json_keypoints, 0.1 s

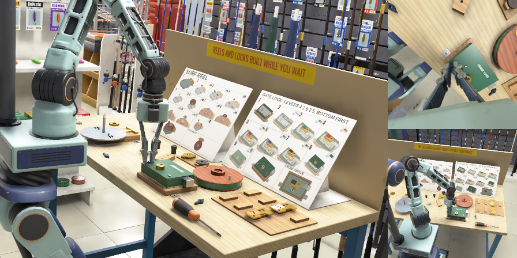R 286 -148 934, 1 1 -100, 93 -36 0, 9. Base. Camera -475 -1557 1480, 53 81 -27, 85 -52 9
{"arm": {"points": [285.2, -148.2, 1054.0, 272.6, -142.3, 934.0, 299.6, -152.9, 934.1]}, "base": [0.0, 0.0, 0.000]}

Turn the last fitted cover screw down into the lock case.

{"arm": {"points": [285.2, -148.0, 1052.0, 278.4, -140.5, 932.0, 291.4, -156.3, 932.0]}, "base": [-0.1, 0.0, 0.000]}
